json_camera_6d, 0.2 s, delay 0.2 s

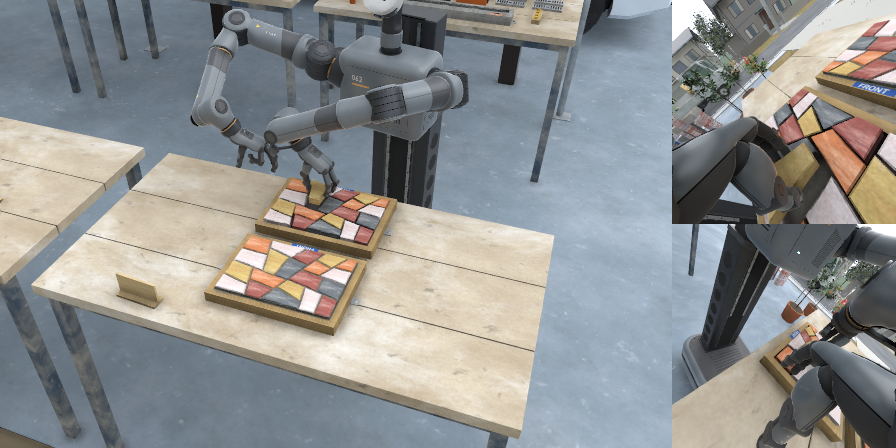R -247 -183 2019, 1 78 62, 99 7 -10, 94, tips 16 -8 123, 29 102 125, 6 102 125, -13 40 66. L -52 -105 1949, 2 79 62, -90 -26 35, 45, tips 17 -14 123, 26 -75 125, 6 -76 124, -14 -43 56. Base. Camera 1190, 0 -78 -63
{"right": {"position": [-0.247, -0.183, 2.019], "rotation": [0.124, -0.615, 0.778, 0.992, 0.073, -0.100], "gripper": 0.094, "thumb": [0.016, -0.008, 0.123], "index": [0.029, 0.102, 0.125], "middle": [0.006, 0.102, 0.125], "ring": [-0.013, 0.040, 0.066]}, "left": {"position": [-0.052, -0.105, 1.949], "rotation": [-0.437, 0.563, -0.702, -0.899, -0.259, 0.352], "gripper": 0.045, "thumb": [0.017, -0.014, 0.123], "index": [0.026, -0.075, 0.125], "middle": [0.006, -0.076, 0.124], "ring": [-0.014, -0.043, 0.056]}, "base": [0.000, 0.000, 0.000]}

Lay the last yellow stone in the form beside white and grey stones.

{"right": {"position": [-0.246, -0.184, 2.019], "rotation": [0.124, -0.616, 0.778, 0.992, 0.074, -0.099], "gripper": 0.094, "thumb": [0.016, -0.009, 0.124], "index": [0.028, 0.102, 0.125], "middle": [0.006, 0.102, 0.125], "ring": [-0.013, 0.040, 0.066]}, "left": {"position": [-0.061, -0.106, 1.952], "rotation": [-0.442, 0.557, -0.703, -0.897, -0.268, 0.351], "gripper": 0.031, "thumb": [0.019, -0.031, 0.121], "index": [0.025, -0.066, 0.123], "middle": [0.006, -0.068, 0.122], "ring": [-0.014, -0.043, 0.056]}, "base": [0.000, 0.000, 0.000]}
